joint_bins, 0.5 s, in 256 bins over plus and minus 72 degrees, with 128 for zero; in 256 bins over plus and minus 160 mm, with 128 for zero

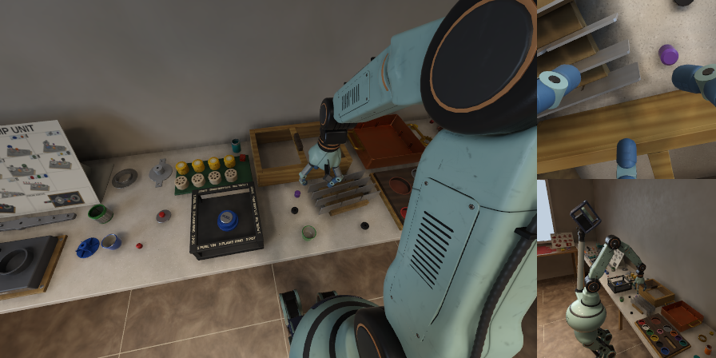R joints 5 16 116 2 41 -51, 408 -32 117, -1 1 -100, 71 71 0, 77, tips 0 -47 147, 40 23 146, -40 23 146. Torso joints 275. Base. Head -10 55. Camera 44 197 674, 57 -10 -82, -17 -98 0

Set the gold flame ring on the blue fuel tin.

128 128 128 128 128 128 140 128 128 128 128 128 128 128 128 128 128 142 59 128 128 128
